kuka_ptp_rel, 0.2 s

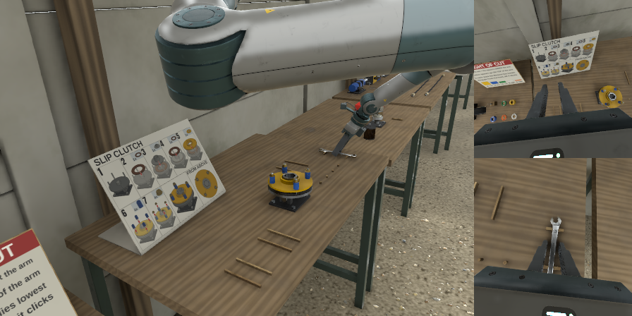R joints 51 62 -90 74 -117 25 30, 639 -560 18, 48 0 -88, 1 -100 0, 30. L joints 82 47 -64 113 -114 98 60, 674 263 467, 48 1 -88, 2 -100 0, 28. Torso joints 929. Base. Camera 97 856 628, 57 -73 -39, -80 -60 -5

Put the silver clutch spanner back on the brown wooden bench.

R: PTP_REL {A1 1.96, A2 2.49, A3 -0.04, A4 4.20, A5 -0.89, A6 2.43, A7 1.47}
L: PTP_REL {A1 -0.04, A2 0.04, A3 0.00, A4 0.09, A5 -0.02, A6 -0.01, A7 0.05}
